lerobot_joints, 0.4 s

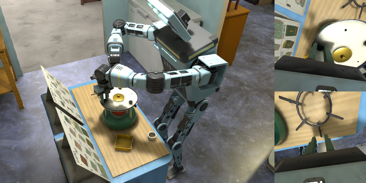R joints 104 58 -103 122 80 -77 65, 392 -259 103, 0 0 -100, 0 -100 0, 28. L joints 114 2 -101 57 -78 85 157, 573 1 205, 0 0 -100, -97 -23 0, 22. Torso joints 473. Base. Camera 937 1118 1247, -36 -68 -64, -89 45 2
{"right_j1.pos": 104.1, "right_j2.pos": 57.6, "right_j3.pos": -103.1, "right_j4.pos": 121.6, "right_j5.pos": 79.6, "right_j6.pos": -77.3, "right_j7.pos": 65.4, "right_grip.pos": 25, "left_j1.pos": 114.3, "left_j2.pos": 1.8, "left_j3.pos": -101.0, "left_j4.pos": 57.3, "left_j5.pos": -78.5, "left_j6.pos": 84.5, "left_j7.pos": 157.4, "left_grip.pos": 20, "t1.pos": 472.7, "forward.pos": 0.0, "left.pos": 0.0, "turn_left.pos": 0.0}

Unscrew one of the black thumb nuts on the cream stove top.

{"right_j1.pos": 104.1, "right_j2.pos": 57.6, "right_j3.pos": -103.1, "right_j4.pos": 121.6, "right_j5.pos": 79.7, "right_j6.pos": -77.3, "right_j7.pos": 65.4, "right_grip.pos": 25, "left_j1.pos": 114.3, "left_j2.pos": 1.3, "left_j3.pos": -101.3, "left_j4.pos": 56.4, "left_j5.pos": -77.9, "left_j6.pos": 84.9, "left_j7.pos": 165.8, "left_grip.pos": 34, "t1.pos": 472.7, "forward.pos": 0.0, "left.pos": 0.0, "turn_left.pos": 0.0}
